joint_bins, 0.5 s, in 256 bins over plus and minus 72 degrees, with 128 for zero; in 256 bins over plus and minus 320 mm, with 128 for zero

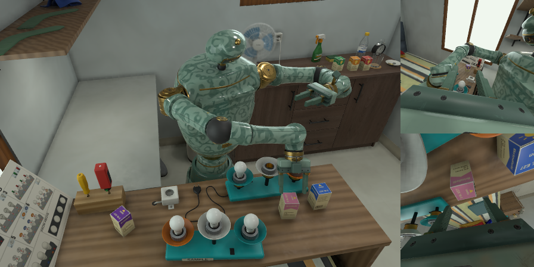R joints 107 -4 -106 75 -141 104 79, 574 24 142, 44 -25 -86, 50 87 0, 75. L joints 61 77 -38 120 -30 60 -86, 399 178 397, 1 -100 0, -100 -1 0, 42. Torso joints 278. Base. Camera 1027 -581 949, -71 35 -61, 47 88 -3

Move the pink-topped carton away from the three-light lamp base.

122 128 126 126 125 123 130 152 128 128 128 128 128 128 128 97 128 128 128 128
